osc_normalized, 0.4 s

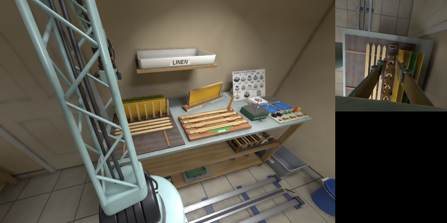R 110 -612 201, 0 0 -100, -2 -100 0, 34. Base. Head -106 37. Camera -44 127 629, -22 -77 -60, -96 27 0

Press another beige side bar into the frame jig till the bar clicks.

[-0.001, -0.001, -0.174, 0.000, 0.000, 0.000, 0.61, 0.000, 0.000, 0.000, 0.000, 0.000]
